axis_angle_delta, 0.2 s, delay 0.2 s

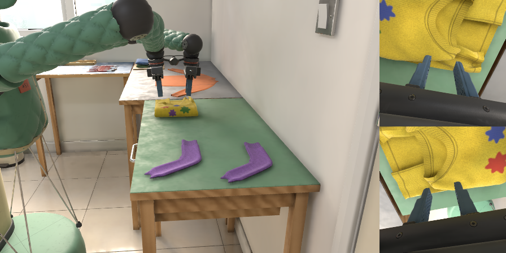R 646 169 853, 9 0 -100, 1 -100 0, 40. L 772 176 853, -9 0 -100, -1 100 0, 40. Base. Camera 670 -1247 1220, 7 93 -35, 100 -8 0

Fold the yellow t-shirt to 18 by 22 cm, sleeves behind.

right position: -0.3 0.1 -2.2; rotation: 0.39 -0.92 0.00 0.4
left position: -0.7 -0.2 -2.2; rotation: -0.11 0.99 0.01 0.6
base: 0.0 0.0 0.0
